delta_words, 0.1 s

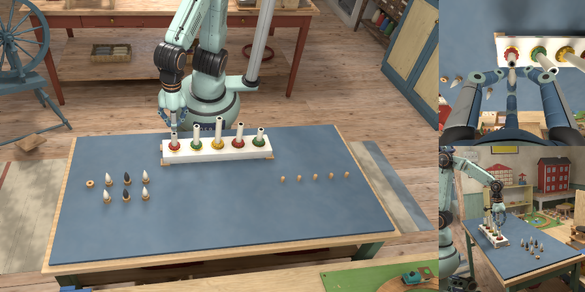R -108 751 883, 1 100 0, 93 -1 -37, 13, tips 0 -14 146, 13 8 146, -12 7 146. Base. Camera 913, 4 69 72, 100 -6 0

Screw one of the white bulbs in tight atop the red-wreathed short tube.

R down 2 tipaway 0 close 13t500509496i489494494m510493494 B500500500
